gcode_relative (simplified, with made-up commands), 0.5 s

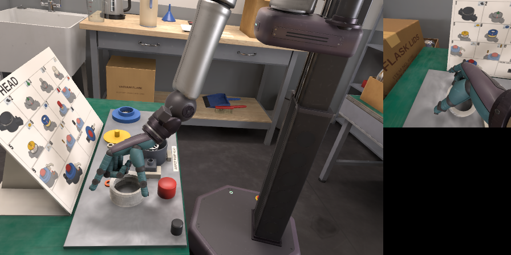R 396 537 73, -9 57 -82, 99 15 0, 72, tips 15 -12 123, 15 105 124, 7 44 74, -10 40 66, -21 39 60. Camera 199 975 512, 11 -87 -49, -97 -19 12

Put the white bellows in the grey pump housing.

G91 G1 X-0.8 Y-50.4 Z-5.5 A-0.4 B-0.3 C-2.7 S71.2
